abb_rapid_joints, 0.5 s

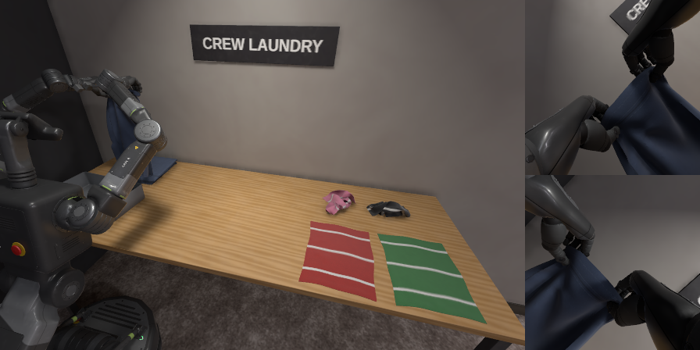R joints 136 16 -76 72 -116 68 -142, 632 2 475, 60 9 -79, 73 34 59, 0, tips 16 48 120, 18 62 126, 3 59 125, -13 54 122, -28 55 109. L joints 143 36 -88 83 74 -61 35, 629 137 466, 61 -5 -79, -75 30 -60, 1, tips 18 -46 121, 23 -63 126, 4 -60 125, -13 -55 121, -27 -57 109. Torso joints 157. Base. Camera -387 -881 733, 85 19 -50, 23 -97 2
T_ROB_R: MoveAbsJ [136.1,16.3,-75.5,72.4,-116.3,67.9,-141.5], vmax, fine, tool0;
T_ROB_R: g_MoveTo 0.0;
T_ROB_R: Set_thumb [15.8,48.0,120.5];
T_ROB_R: Set_index [18.5,62.1,126.1];
T_ROB_R: Set_middle [3.3,58.6,124.9];
T_ROB_R: Set_ring [-12.7,54.5,121.5];
T_ROB_R: Set_little [-27.9,55.4,109.3];
T_ROB_L: MoveAbsJ [142.9,36.0,-87.7,83.3,74.0,-60.9,35.1], vmax, fine, tool0;
T_ROB_L: g_MoveTo 0.8;
T_ROB_L: Set_thumb [18.3,-45.9,121.2];
T_ROB_L: Set_index [23.3,-63.5,126.4];
T_ROB_L: Set_middle [3.7,-59.8,125.0];
T_ROB_L: Set_ring [-12.8,-54.9,121.3];
T_ROB_L: Set_little [-27.2,-56.8,109.4];
Set_torso [157.2];
Set_base [0.0,0.0,0.0];

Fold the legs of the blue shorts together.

T_ROB_R: MoveAbsJ [133.2,17.6,-77.0,74.8,-119.0,66.4,-138.3], vmax, fine, tool0;
T_ROB_R: Set_thumb [19.2,70.2,107.9];
T_ROB_R: Set_index [19.5,39.9,117.1];
T_ROB_R: Set_middle [4.2,50.0,120.8];
T_ROB_R: Set_ring [-12.6,53.7,121.2];
T_ROB_R: Set_little [-27.8,55.8,109.3];
T_ROB_L: MoveAbsJ [139.7,37.1,-88.6,85.9,69.9,-59.6,39.4], vmax, fine, tool0;
T_ROB_L: g_MoveTo 0.0;
T_ROB_L: Set_thumb [19.5,-69.2,108.3];
T_ROB_L: Set_index [20.0,-41.4,117.8];
T_ROB_L: Set_middle [4.9,-50.9,120.8];
T_ROB_L: Set_ring [-12.7,-55.2,121.2];
Set_base [0.0,-0.1,0.0];
